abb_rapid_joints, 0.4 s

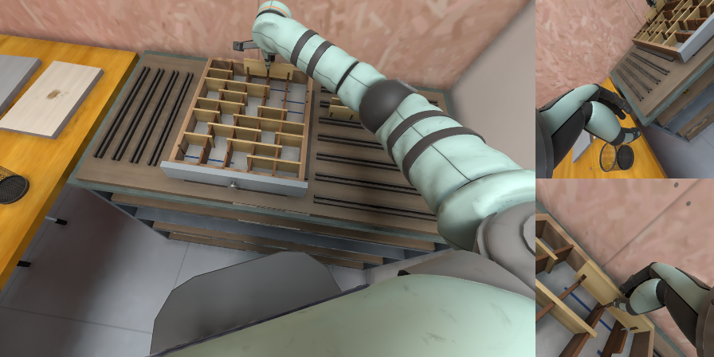R joints 67 29 -43 57 47 -83 83, 704 -202 121, 7 -2 -100, 92 -38 7, 1, tips 13 33 104, 18 47 105, 3 47 105. L joints 26 120 -39 123 122 -27 -3, 403 390 228, 0 -1 -100, -90 43 0, 25, tips 13 -20 104, 18 -58 105, 3 -58 105. Torso joints 243. Base. Camera 124 -18 588, 42 -15 -89, -27 -96 4
T_ROB_R: MoveAbsJ [67.0,28.5,-42.9,57.0,46.9,-82.7,82.9], vmax, fine, tool0;
T_ROB_R: g_MoveTo 0.6;
T_ROB_R: Set_thumb [13.3,33.4,104.2];
T_ROB_R: Set_index [17.8,46.6,105.5];
T_ROB_R: Set_middle [3.0,46.7,105.1];
T_ROB_L: MoveAbsJ [26.3,120.5,-38.6,123.0,122.1,-27.3,-3.1], vmax, fine, tool0;
T_ROB_L: g_MoveTo 25.3;
T_ROB_L: Set_thumb [12.6,-20.1,104.0];
T_ROB_L: Set_index [17.9,-57.8,104.9];
T_ROB_L: Set_middle [3.1,-58.2,104.9];
Set_torso [242.8];
Set_base [0.0,0.0,0.0];

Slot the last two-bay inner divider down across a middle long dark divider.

T_ROB_R: MoveAbsJ [66.9,28.3,-43.0,56.3,46.5,-82.0,82.7], vmax, fine, tool0;
T_ROB_R: g_MoveTo 0.0;
T_ROB_R: Set_thumb [15.9,51.1,96.4];
T_ROB_R: Set_index [16.9,35.3,101.5];
T_ROB_R: Set_middle [3.5,40.5,102.2];
T_ROB_L: MoveAbsJ [26.3,120.5,-38.6,123.0,122.0,-27.3,-3.0], vmax, fine, tool0;
T_ROB_L: g_MoveTo 25.5;
T_ROB_L: Set_thumb [12.6,-20.3,104.1];
T_ROB_L: Set_index [18.3,-57.7,104.8];
T_ROB_L: Set_middle [2.6,-58.2,104.9];
Set_base [0.0,-0.1,0.0];
